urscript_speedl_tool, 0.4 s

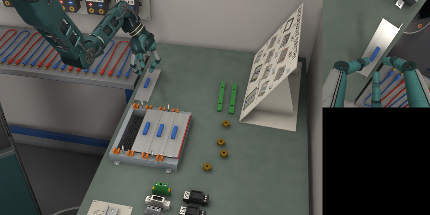R -100 942 1310, 0 100 0, -97 0 23, 33, tips 0 -25 153, 22 13 153, -22 12 152. Base. Camera 1022, -2 66 75, 100 4 0

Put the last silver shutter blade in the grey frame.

speedl(in_tool([-0.005, 0.002, 0.023, 0.01, 0.00, 0.00]), a=5)
rq_move(197)
set_thumb([0.000, 0.000, 0.000])
set_index([0.000, 0.000, 0.000])
set_middle([0.000, 0.000, 0.000])
set_base([0.000, 0.000, 0.000])
